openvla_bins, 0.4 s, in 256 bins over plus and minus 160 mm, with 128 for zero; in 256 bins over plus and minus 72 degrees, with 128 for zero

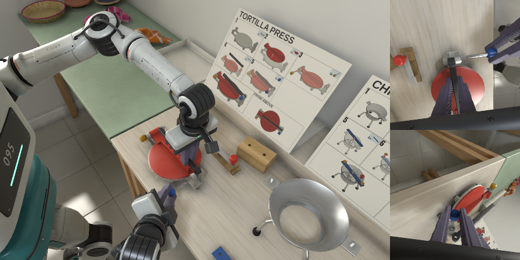R -71 173 753, 11 -21 97, -43 -89 -14, 21. L -21 83 795, -10 56 83, -80 45 -40, 13. Base. Camera 742, 0 -67 -74

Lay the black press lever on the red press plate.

132 126 130 128 127 127 0 128 138 139 129 127 129 2 128 128 128
